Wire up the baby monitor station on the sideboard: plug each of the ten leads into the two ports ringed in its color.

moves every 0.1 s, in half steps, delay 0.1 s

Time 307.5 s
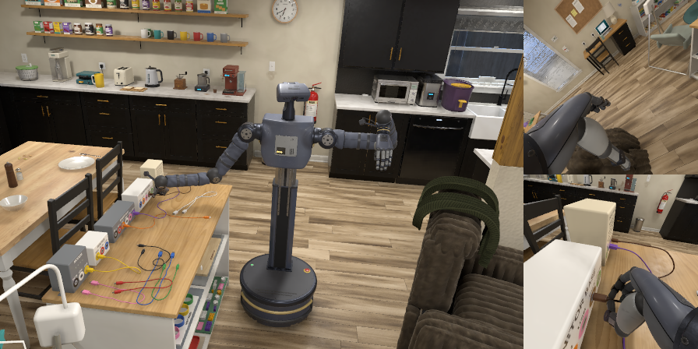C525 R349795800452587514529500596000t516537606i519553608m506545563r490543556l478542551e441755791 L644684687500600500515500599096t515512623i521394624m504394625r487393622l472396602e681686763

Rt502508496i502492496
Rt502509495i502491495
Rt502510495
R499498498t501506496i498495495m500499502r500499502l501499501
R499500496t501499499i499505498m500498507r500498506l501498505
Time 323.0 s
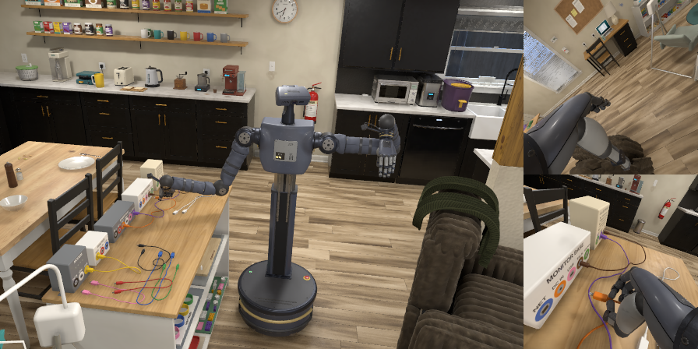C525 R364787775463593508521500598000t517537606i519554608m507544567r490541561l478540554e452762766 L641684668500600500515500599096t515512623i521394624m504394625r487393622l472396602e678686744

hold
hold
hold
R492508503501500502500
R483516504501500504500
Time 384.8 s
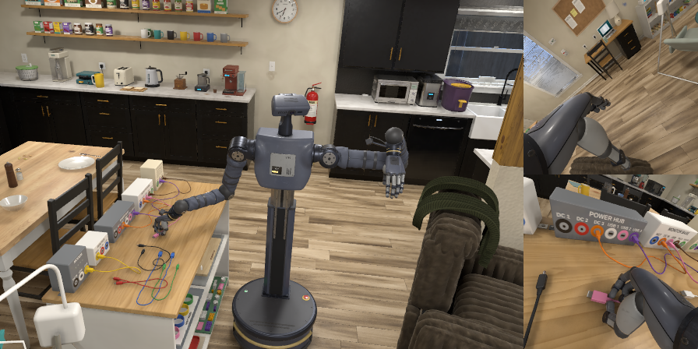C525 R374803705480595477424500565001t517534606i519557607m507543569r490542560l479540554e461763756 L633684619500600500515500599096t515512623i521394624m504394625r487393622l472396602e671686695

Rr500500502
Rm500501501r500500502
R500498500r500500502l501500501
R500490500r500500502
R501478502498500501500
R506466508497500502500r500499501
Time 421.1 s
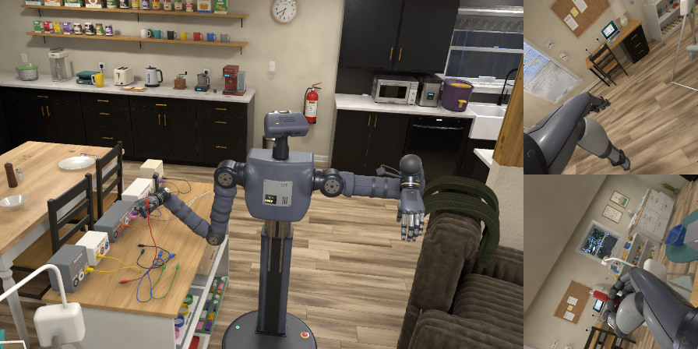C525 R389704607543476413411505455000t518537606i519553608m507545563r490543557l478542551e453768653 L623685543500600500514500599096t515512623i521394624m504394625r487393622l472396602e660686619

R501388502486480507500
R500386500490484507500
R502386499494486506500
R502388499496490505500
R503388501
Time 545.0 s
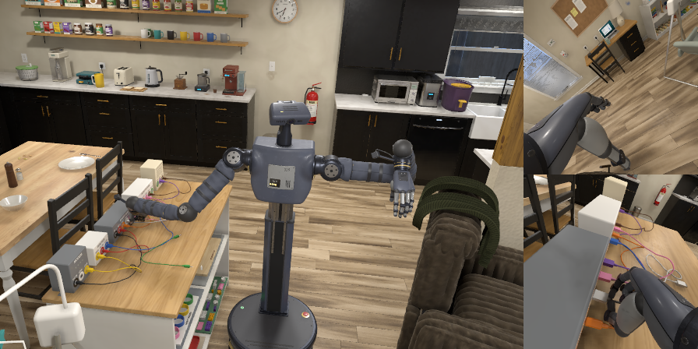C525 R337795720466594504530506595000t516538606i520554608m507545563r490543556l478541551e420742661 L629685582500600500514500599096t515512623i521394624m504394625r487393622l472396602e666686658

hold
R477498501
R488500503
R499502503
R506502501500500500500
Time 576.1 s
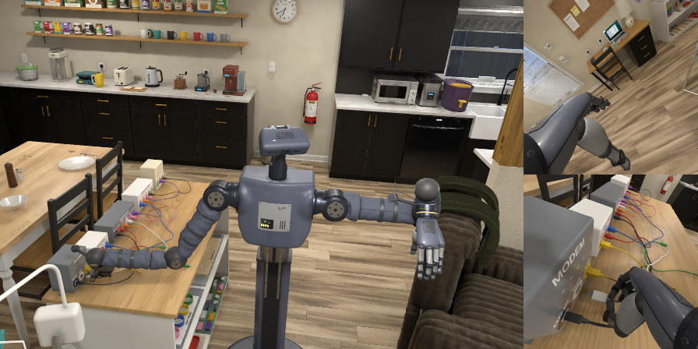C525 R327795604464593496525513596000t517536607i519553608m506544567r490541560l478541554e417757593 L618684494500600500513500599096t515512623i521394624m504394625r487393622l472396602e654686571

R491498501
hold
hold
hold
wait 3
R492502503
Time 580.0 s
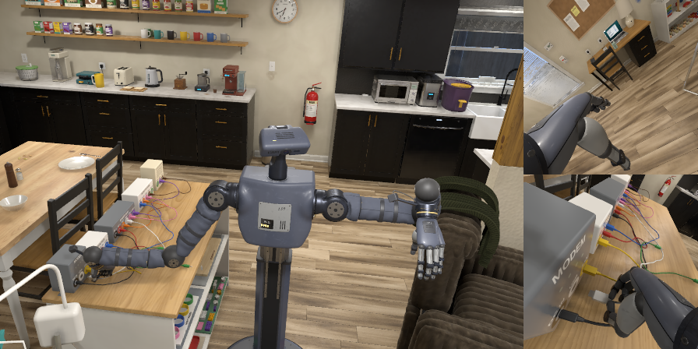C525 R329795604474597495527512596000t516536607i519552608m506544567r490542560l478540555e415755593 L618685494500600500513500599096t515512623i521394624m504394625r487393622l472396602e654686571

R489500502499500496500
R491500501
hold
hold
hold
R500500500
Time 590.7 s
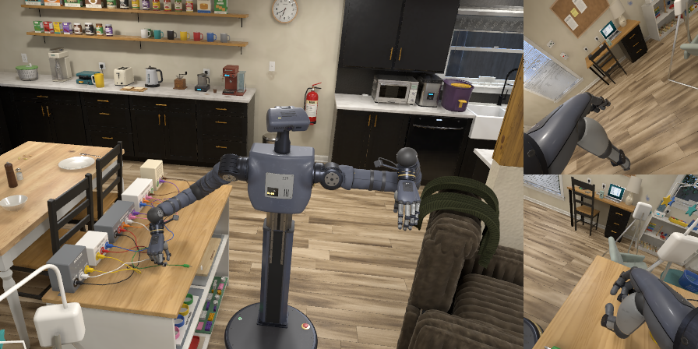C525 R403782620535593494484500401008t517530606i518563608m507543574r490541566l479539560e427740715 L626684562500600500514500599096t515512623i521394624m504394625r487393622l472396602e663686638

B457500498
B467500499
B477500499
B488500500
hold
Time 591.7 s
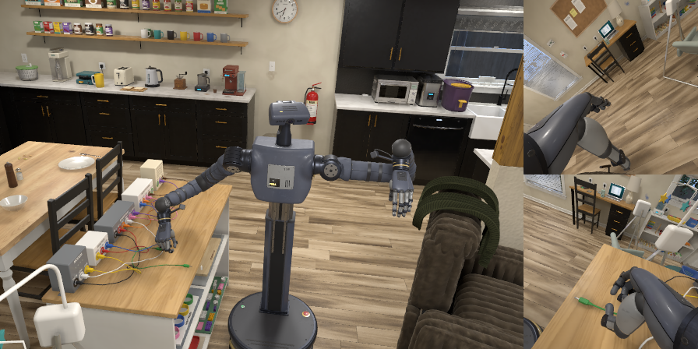C525 R406782641535593494483500401008t517530606i518563608m507543574r490541566l479539560e430740737 L628685583500600500515500599096t515512623i521394624m504394625r487393622l472396602e666686659

hold
hold
hold
hold
R506512498
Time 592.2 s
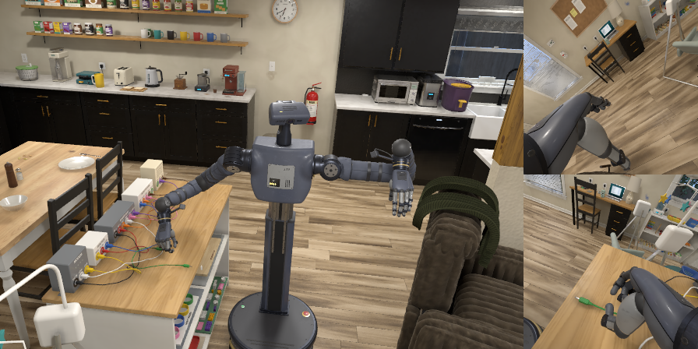C525 R406782641535593494483500401008t517530606i518563608m507543574r490541566l479539560e430740737 L629685583500600500515500599096t515512623i521394624m504394625r487393622l472396602e666686659

R511526495
R518542491500498500500
R522554490
R525560491
R523556492
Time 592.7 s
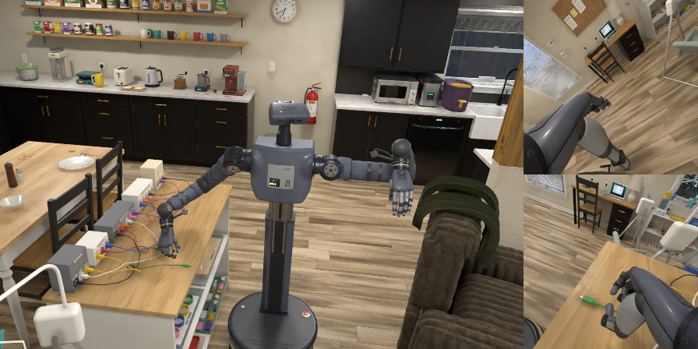C525 R410790640535593494484500401008t517530606i518563608m507543574r490541566l479539560e432743736 L629685583500600500515500599096t515512623i521394624m504394625r487393622l472396602e666686659

R520546494
R514536496
R511526498500498500500
R506520498
R504514499
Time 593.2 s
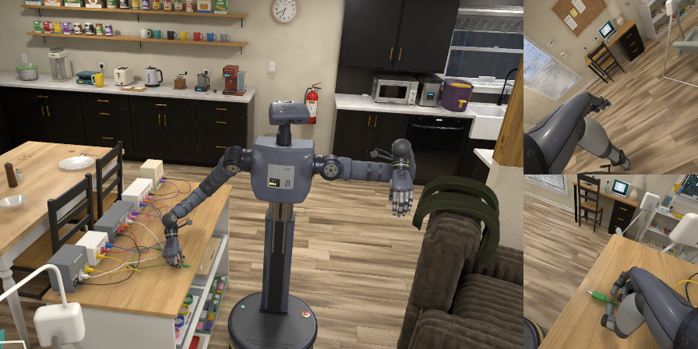C525 R414802638535593494485500401008t517530606i518563608m507543574r490541566l479539560e436747734 L629684583500600500515500599096t515512623i521394624m504394625r487393622l472396602e666686659

R503508501
R503504501
hold
Rt501505500i501495500
hold
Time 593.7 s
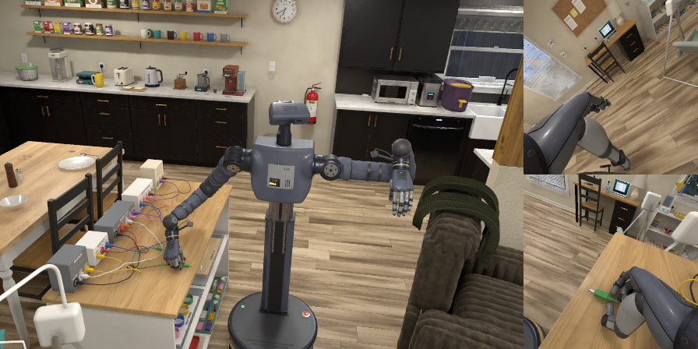C525 R415803638535593494485500401008t517531606i518563608m507543574r490541566l479539560e437748734 L629684583500600500515500599096t515512623i521394624m504394625r487393622l472396602e666686659

Rt500504500i500495500
Rt500502500i500495500
Ri500495500
Rt500502500i501495500
Rt500499499i500499499
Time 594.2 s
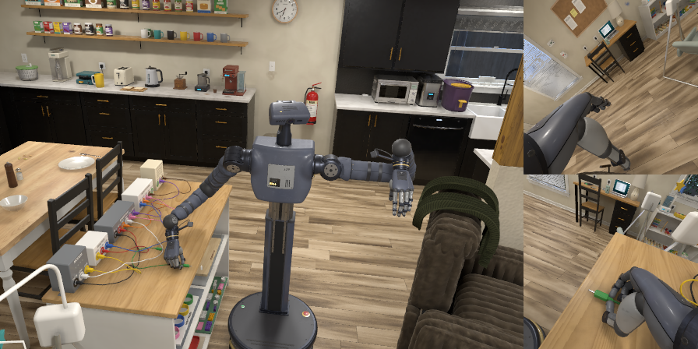C525 R415803638535593494485500401000t518535606i518556608m507543574r490541566l479539560e437748734 L629685583500600500515500599096t515512623i521394624m504394625r487393622l472396602e666686659

Rt500502498i501497498m500500498r500500498l500500498
R501502502m500500497r500500497
R500498500t500504498i500496498m500500497l501500497
R500494500t500504499m500500497r500500497
R500490500t500502500i500497499m500500497r500500497l501501497
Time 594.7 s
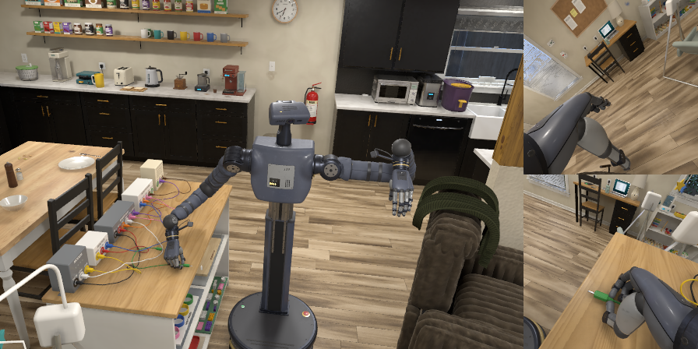C525 R415803638535593495485500401000t518535606i519556608m507543571r490540563l479539557e437748734 L629684583500600500515500599096t515512623i521394624m504394625r487393622l472396602e666686659

R500484500m500500497
R500478500r500501498l500501498
R498474501t501502499
R500472500
R500474500
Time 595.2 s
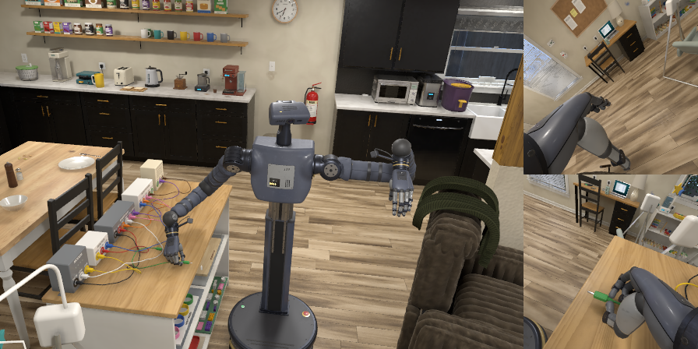C525 R415798638535593495485500401000t518534607i519555608m507543568r490541560l479540554e436747735 L629684583500600500515500599096t515512623i521394624m504394625r487393622l472396602e666686659

R500476500
R500484500
R500492500
hold
hold
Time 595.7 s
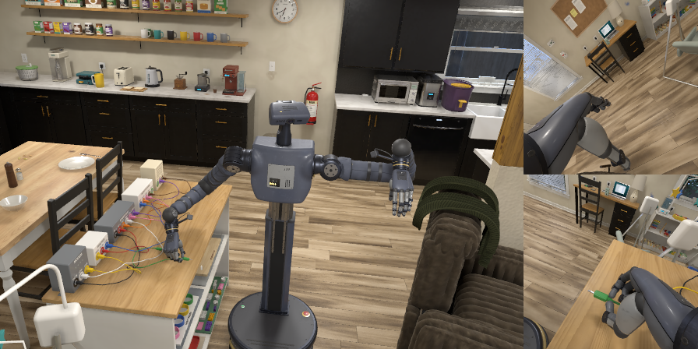C525 R415794638535593495485500401000t518534606i519555608m507543568r490541560l479540554e435745736 L629684583500600500515500599096t515512623i521394624m504394625r487393622l472396602e666686659

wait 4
R500508500
R500520500
R500532500
R500538500
R500534500
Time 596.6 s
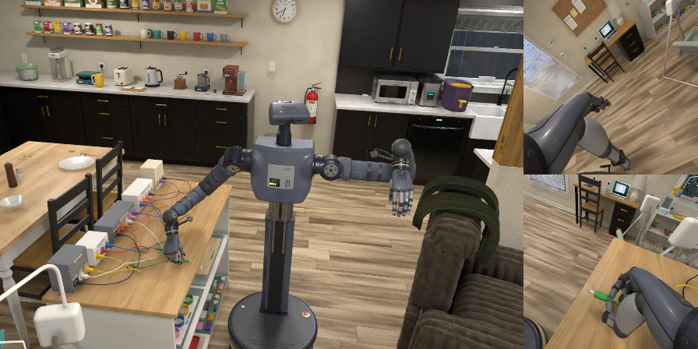C525 R415798638536593495485500401000t518534606i519555608m507543568r490541560l479540554e435746735 L629684583500600500515500599096t515512623i521394624m504394625r487393622l472396602e666686659

R500526500t500502499i500498499
R500514500t500501500i500499500
Rt500499500i500501500
Rt500497500i500502500
Rt500496500i499504500
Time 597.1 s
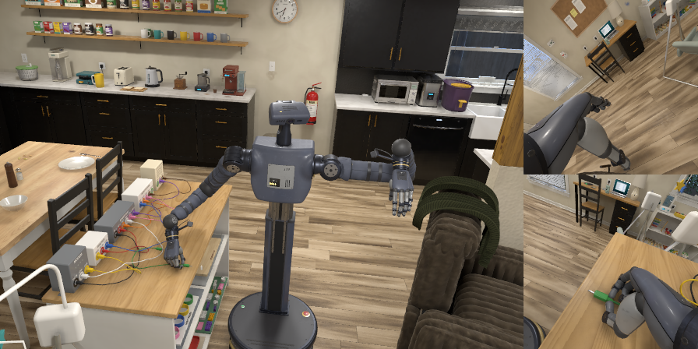C525 R415803638536593494485500401000t518534607i519555608m507543568r490541560l479540554e436748734 L629684583500600500515500599096t515512623i521394624m504394625r487393622l472396602e666686659

Rt500497500i499506500m500500502r500500502l500500502
Rt500499500r500499503l500499504
Rr500499505
Rt500501500m499500505r500499503
R498498501r500500502l500500502
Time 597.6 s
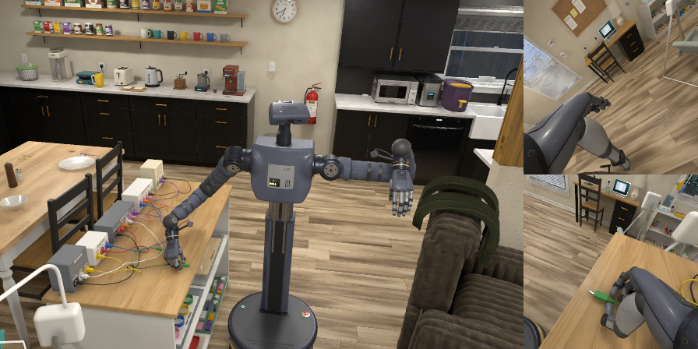C525 R415803638535593494485500401007t518531606i518562608m507543569r490540563l479540557e436748734 L629684583500600500515500599096t515512623i521394624m504394625r487393622l472396602e666686659

R496498501i500500499m500500502r500500501
R497502499m500501501
R500504500r500500501
R500504500
Rm500500501
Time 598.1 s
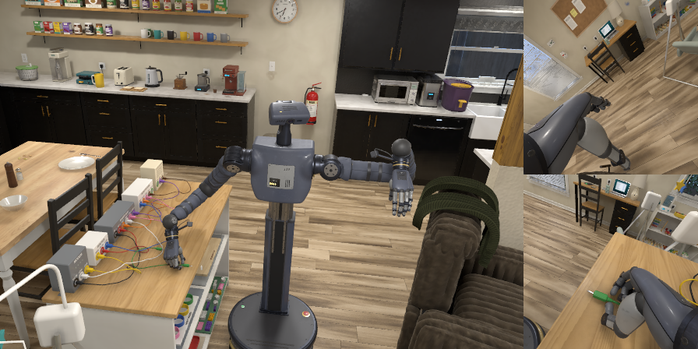C525 R415803638535593494485500401006t518532606i518562608m506544573r490540566l478539559e436748734 L629684583500600500515500599096t515512623i521394624m504394625r487393622l472396602e666686659

Rt499505500i500495500
hold
hold
Ri501495500
Ri501495500
Rt500501500i501495500
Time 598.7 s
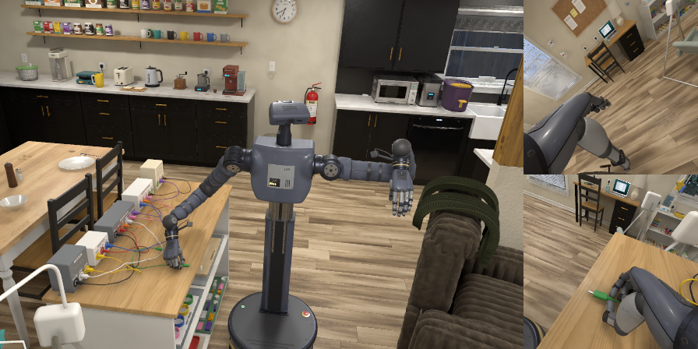C525 R415804638535593494485500401000t518537606i518557608m506543574r490540566l478540559e436748734 L629684583500600500515500599096t515512623i521394624m504394625r487393622l472396602e666686659

Rt500498500i500499500
Rt500502499i500497498m500500498r500500498l501500499
Rt500503498i500496497m500500497r500500497l501500497
Rm500500497
R500500500i500497499m500500497r500500497
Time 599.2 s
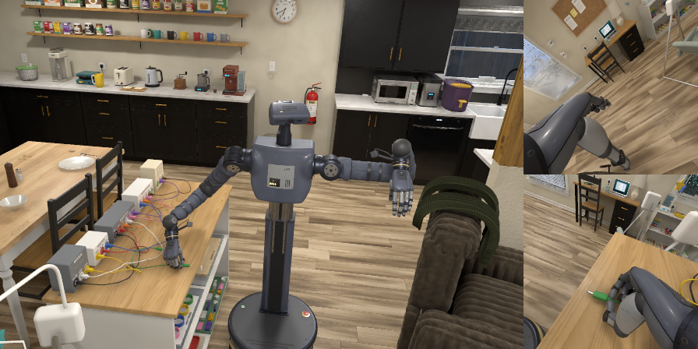C525 R415804638535593495485500401000t518536606i519554607m506544572r490540565l479540558e436748734 L629685583500600500515500599096t515512623i521394624m504394625r487393622l472396602e666686659

R500496500t500501500i500498500m500500497r500500497l500500498
R500492500m500500497
R500490500t500502500r500501498l500501498
R500484500
R500478500
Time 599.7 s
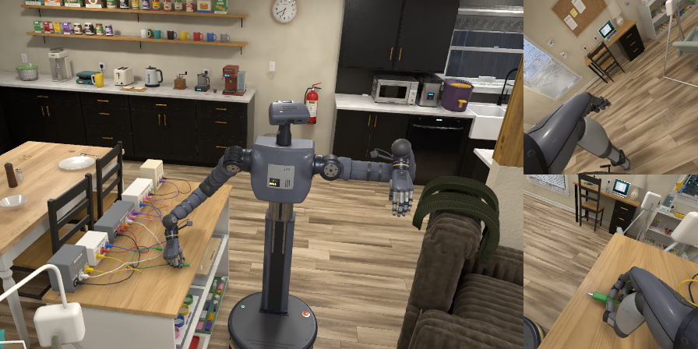C525 R415802638535593495485500401000t518536606i519554608m506544568r490540561l479540555e436747734 L629684583500600500515500599096t515512623i521394624m504394625r487393622l472396602e666686659

R500474500
R500474500
R500474500
R500476500
R500484500
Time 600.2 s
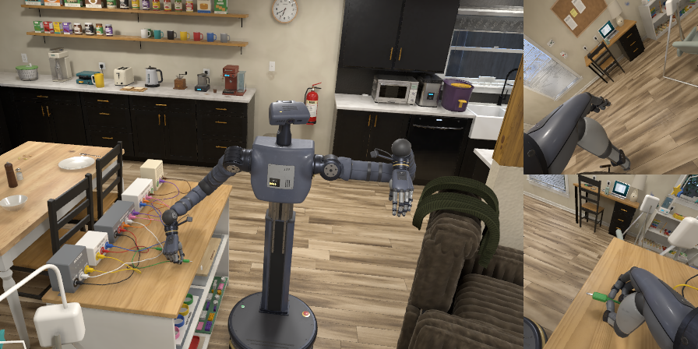C525 R415796638535593494485500401000t517536606i519554608m506544568r490541560l479541554e435745735 L629684583500600500515500599096t515512623i521394624m504394625r487393622l472396602e666686659

R500492500
hold
hold
hold
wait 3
R492492503497508495500
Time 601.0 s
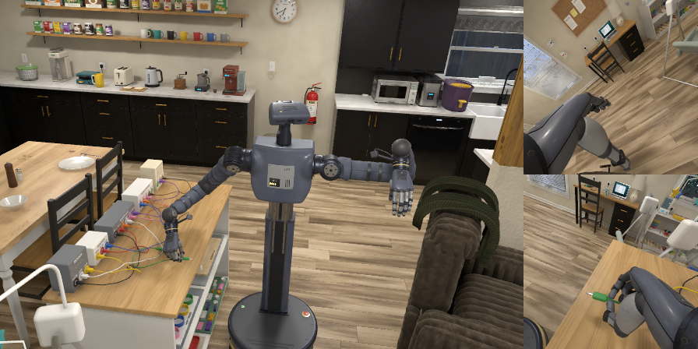C525 R415794638535593495485500401000t517536606i519554608m506544568r490541560l479541554e434745736 L629684583500600500515500599096t515512623i521394624m504394625r487393622l472396602e666686659

R483480507494516487500
R471466510490528478500
R460454512485540469500
R452442515480548463500
R449434517477550458500
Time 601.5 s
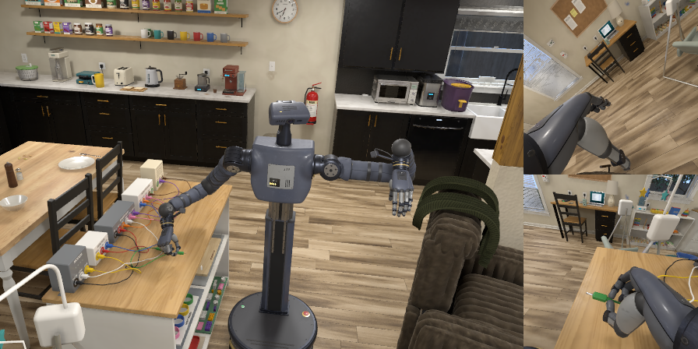C525 R408785640549584476461496408000t517536606i519554608m506544568r490541560l479541554e438746738 L629684583500600500515500599096t515512623i521394624m504394625r487393622l472396602e666686659

R447428518473548456500t501503498i501496498
R448426520469546456500t501504498m500500499r500501499
R450422519466542455500
R453418519463538455500m500500498l500500499
R454412518460532457500
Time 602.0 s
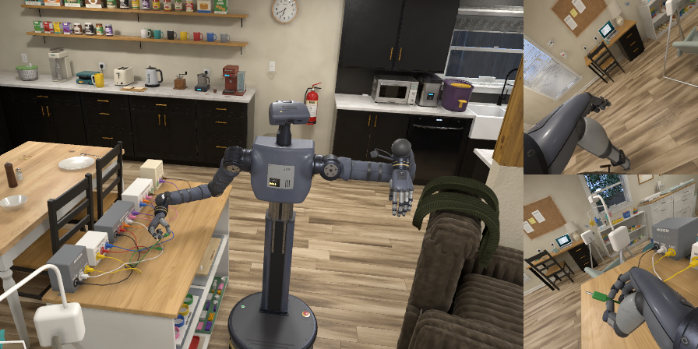C525 R395764643558549435426498433000t518536606i519553608m506544567r490542559l479541554e447749739 L629684583500600500515500599096t515512623i521394624m504394625r487393622l472396602e666686659

R459408518459526460500r499500499
R462404515459520463500
R466398513459516467500t500503499i500497499
R472394512462510472500m500500501
R478392510467504479500r500500501l501500501
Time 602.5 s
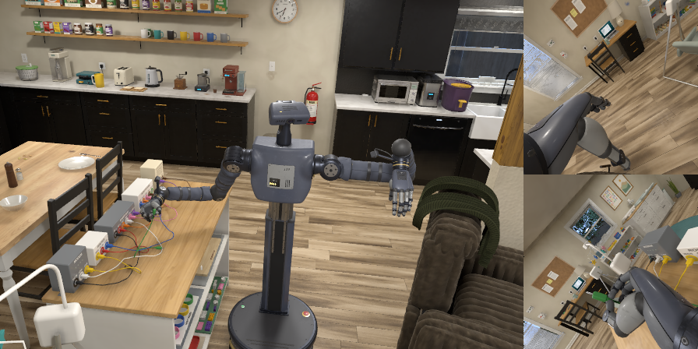C525 R384736646551501414414505449000t518536606i519553608m506544566r490541559l478541553e450754735 L629684583500600500515500599096t515512623i521394624m504394625r487393622l472396602e666686659

R483388507474498486500i501496498
R486386504478496493500t501505498l501500500
R491384501483494497500i501495497m500501499r500501499l500500499
R494382499487492499500m500501498r500501498l500501498e447468506
R497380499491492501500t501506497i501494496r500501497e440460511
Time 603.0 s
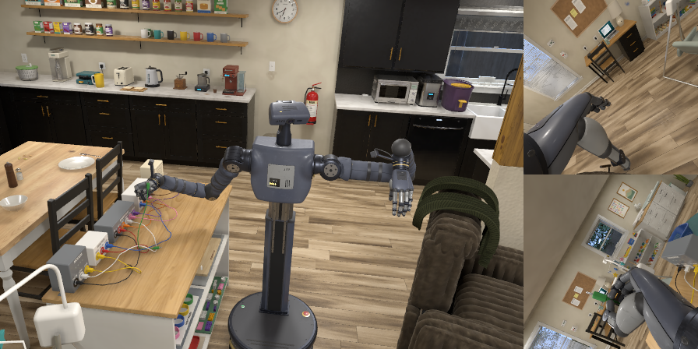C525 R380705648552479418416503446000t518537607i519553608m507544566r490542559l478541553e442752733 L629684583500600500515500599096t515512623i521394624m504394625r487393622l472396602e666686659

R499380498493494504500m500500498l500501498e440456506
R499380498493496504500m500500498r500501498e439454502
R499380498493496504500e439448502
R500380500493498504500
R501380502493500504500
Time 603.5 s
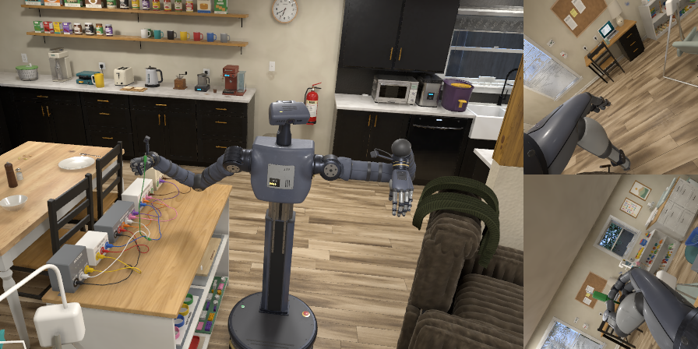C525 R380673648557476422419497441000t518537606i519553608m507545563r490543556l478542551e425739734 L629685583500600500515500599096t515512623i521394624m504394625r487393622l472396602e666686659

R503388501492500503500
R504400502492500503500
R504426502494502502500
R503452501496502501500
R503476501e492484503
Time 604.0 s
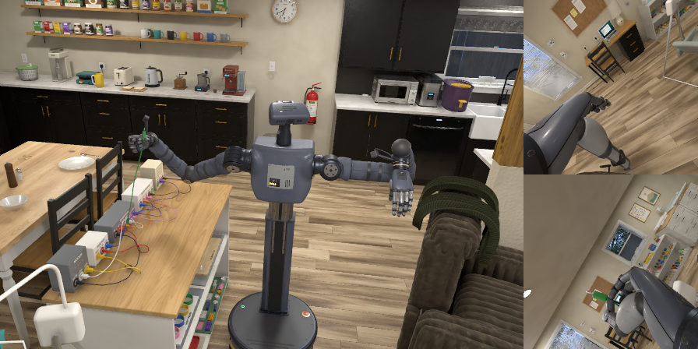C525 R381648648558473423419491442000t518537606i519553608m507545563r490543556l478542551e413726732 L629684583500600500515500599096t515512623i521394624m504394625r487393622l472396602e666686659

R501492502498500501500
hold
R500500500
hold
hold
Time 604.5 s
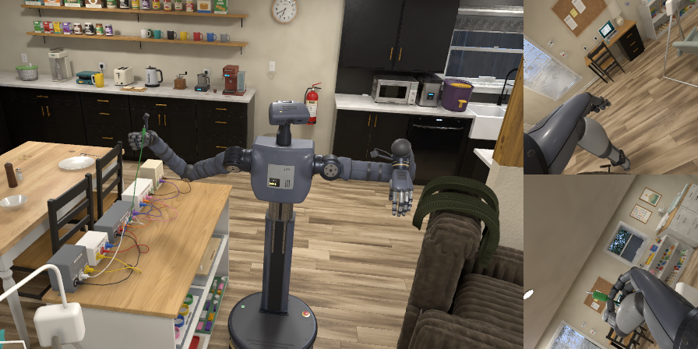C525 R381646648558473423419490442000t518537606i519553608m507545563r490543556l478542551e412725732 L629684583500600500515500599096t515512623i521394624m504394625r487393622l472396602e666686659

hold
hold
hold
hold
R507498500503498501500
R514498500507496500500
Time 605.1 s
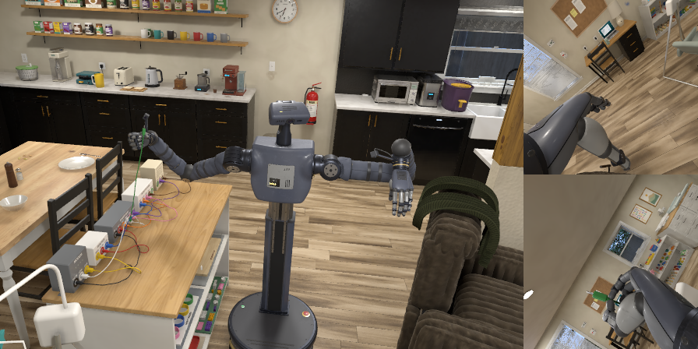C525 R381646648558473423419490442000t518537606i519553608m507545563r490543556l478542551e412725732 L629684583500600500515500599096t515512623i521394624m504394625r487393622l472396602e666686659

R527498501510492501500
R540496502513488501500
R547496502514484503500
R550496503513484501500
R550496503510484501500
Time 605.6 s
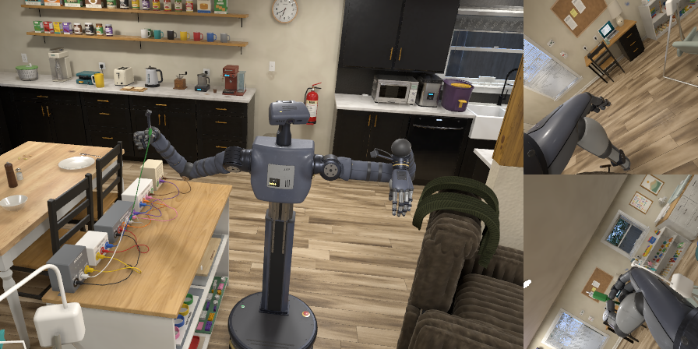C525 R389646649564480426424495435000t517537606i519553608m507545563r490543556l478542551e411722733 L628684583500600500515500599096t515512623i521394624m504394625r487393622l472396602e666686659

R550496503506486501500
R547494502504486502500e502498506
R543494503501488502500
R534496501501492502500
R523498502501494502500
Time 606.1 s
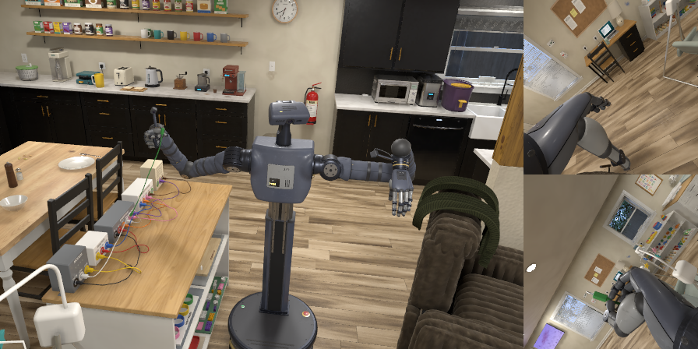C525 R401645650573485434433498426000t517537606i519553608m507545563r490543556l478542551e411721734 L628684583500600500515500599096t515512623i521394624m504394625r487393622l472396602e666686659

hold
R500500500
Rt501505498i501496498
Rt500503499i500497499m500500501r500499501l501499501
Rm500500503r500499502l501499502
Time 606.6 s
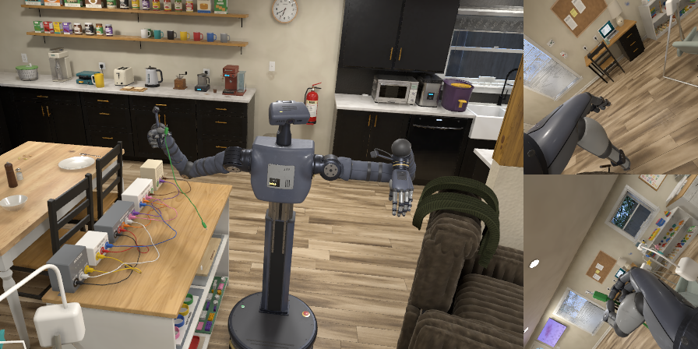C525 R404645650575485436435498424000t517537606i519553608m507545563r490543556l478542551e411721734 L628684583500600500515500599096t515512623i521394624m504394625r487393622l472396602e666686659

Rr500499503
Rm500500503l500499502
hold
hold
hold
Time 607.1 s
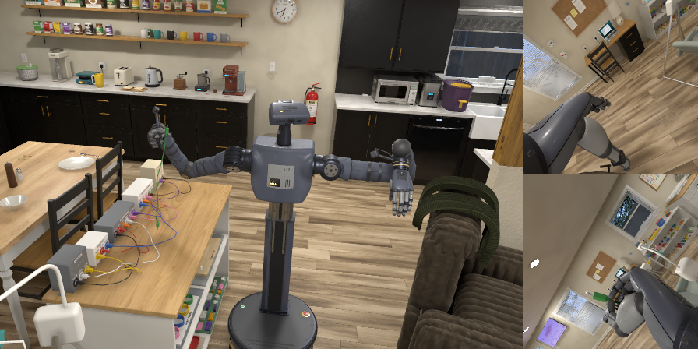C525 R404645650575485436435498424000t517536607i519553608m507544567r490542559l478540554e411721734 L629684583500600500515500599096t515512623i521394624m504394625r487393622l472396602e666686659

hold
hold
hold
hold
hold
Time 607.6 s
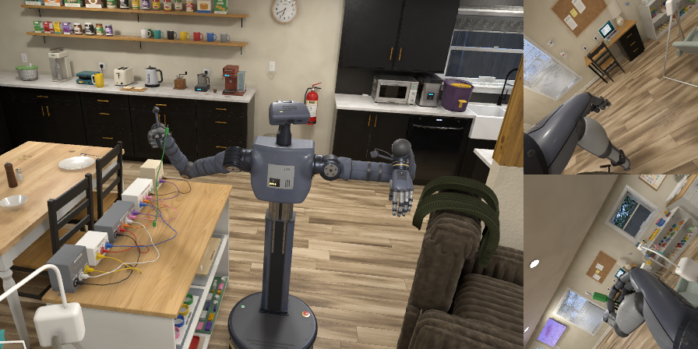C525 R404645650575485436435498424000t517536607i519553608m507544567r490542559l478540554e411721734 L629684583500600500515500599096t515512623i521394624m504394625r487393622l472396602e666686659

hold
hold
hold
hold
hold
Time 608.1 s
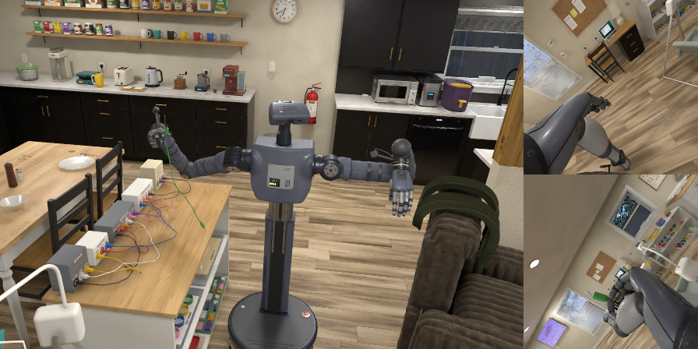C525 R404645650575485436435498424000t517536607i519553608m507544567r490542559l478540554e411721734 L629684583500600500515500599096t515512623i521394624m504394625r487393622l472396602e666686659

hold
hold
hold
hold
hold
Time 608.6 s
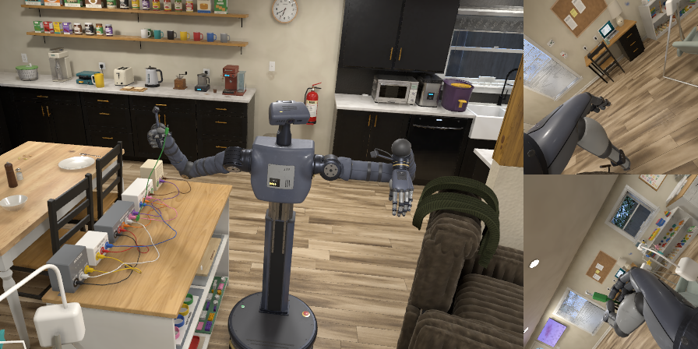C525 R404645650575485436435498424000t517536607i519553608m507544567r490542559l478540554e411721734 L629684583500600500515500599096t515512623i521394624m504394625r487393622l472396602e666686659

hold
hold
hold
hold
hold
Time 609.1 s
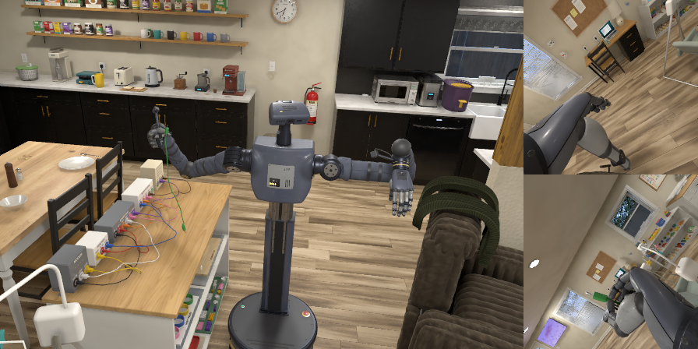C525 R404645650575485436435498424000t517536607i519553608m507544567r490542559l478540554e411721734 L629684583500600500515500599096t515512623i521394624m504394625r487393622l472396602e666686659

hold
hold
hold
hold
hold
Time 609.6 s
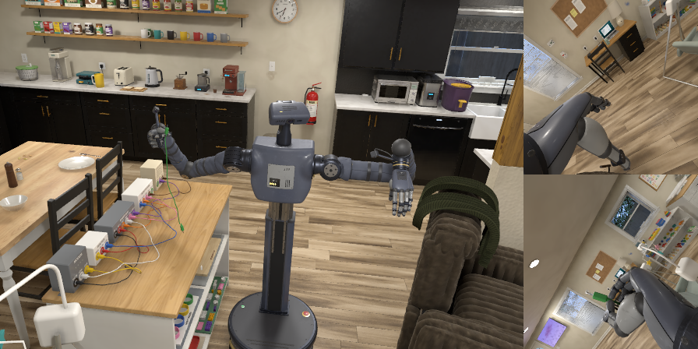C525 R404645650575485436435498424000t517536607i519553608m507544567r490542559l478540554e411721734 L629684583500600500515500599096t515512623i521394624m504394625r487393622l472396602e666686659

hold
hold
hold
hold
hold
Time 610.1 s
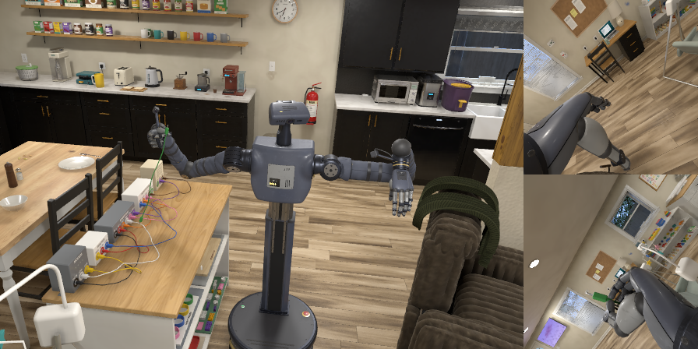C525 R404645650575485436435498424000t517536607i519553608m507544567r490542559l478540554e411721734 L629684583500600500515500599096t515512623i521394624m504394625r487393622l472396602e666686659

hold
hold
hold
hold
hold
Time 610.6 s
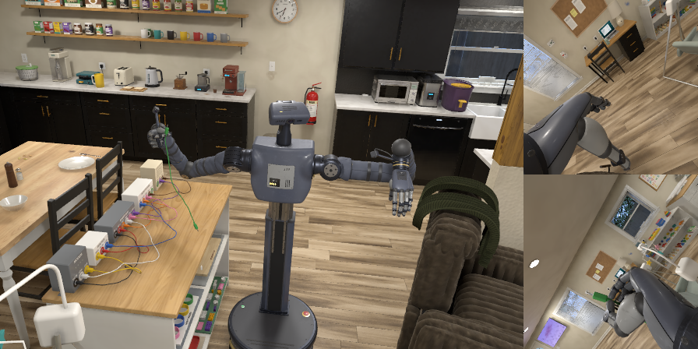C525 R404645650575485436435498424000t517536607i519553608m507544567r490542559l478540554e411721734 L629684583500600500515500599096t515512623i521394624m504394625r487393622l472396602e666686659

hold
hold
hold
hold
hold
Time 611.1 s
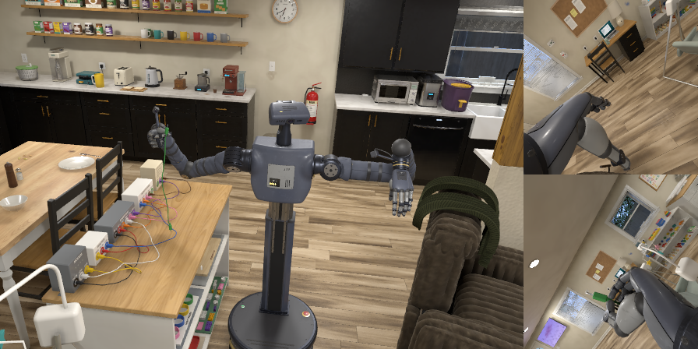C525 R404645650575485436435498424000t517536607i519553608m507544567r490542559l478540554e411721734 L629684583500600500515500599096t515512623i521394624m504394625r487393622l472396602e666686659

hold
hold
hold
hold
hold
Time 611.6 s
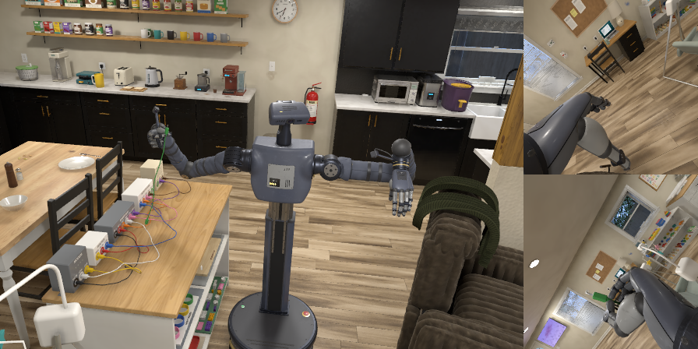C525 R404645650575485436435498424000t517536607i519553608m507544567r490542559l478540554e411721734 L629684583500600500515500599096t515512623i521394624m504394625r487393622l472396602e666686659

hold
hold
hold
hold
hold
